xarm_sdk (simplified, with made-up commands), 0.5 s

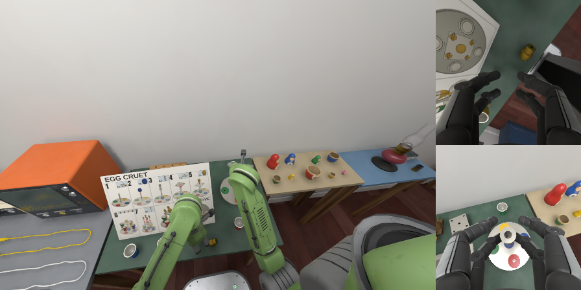R 509 -178 988, 68 -20 -71, -29 -96 0, 34, tips 18 -25 146, 18 25 147, -18 15 149, -18 -15 150. L 286 45 880, 0 0 -100, -88 -47 0, 27, tips 18 22 146, 18 -22 146, -18 -22 146, -18 22 146. Base. Camera 113 -13 1538, 72 -11 -69, -16 -99 0
right.set_servo_cartesian([508.9, -178.5, 987.5, 179.7, -44.9, -16.4])
right.set_gripper_position(230)
right.move_thumb(18.4, -25.1, 146.3)
right.move_index(18.4, 25.0, 146.7)
right.move_middle(-18.4, 14.7, 149.4)
right.move_ring(-18.4, -15.5, 149.5)
left.set_servo_cartesian([286.1, 45.4, 879.8, -179.9, 0.0, -61.9])
left.set_gripper_position(183)
left.move_thumb(18.4, 21.6, 146.3)
left.move_index(18.4, -21.6, 146.4)
left.move_middle(-18.4, -21.5, 146.4)
left.move_ring(-18.4, 21.6, 146.4)
base.move(0.0, 0.0, 0.0)

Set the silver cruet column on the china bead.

right.set_servo_cartesian([507.9, -178.2, 925.2, 180.4, -45.3, -16.9])
right.set_gripper_position(233)
right.move_thumb(18.4, -25.3, 146.3)
right.move_index(18.4, 25.5, 146.2)
right.move_middle(-18.4, 3.3, 145.7)
right.move_ring(-18.4, -3.7, 145.7)
left.set_servo_cartesian([285.8, 45.3, 879.8, -179.9, 0.0, -61.9])
left.set_gripper_position(184)
left.move_thumb(18.4, 21.8, 146.3)
left.move_index(18.4, -21.9, 146.5)
left.move_middle(-18.4, -21.9, 146.5)
left.move_ring(-18.4, 21.9, 146.5)
base.move(-0.1, 0.1, 0.0)
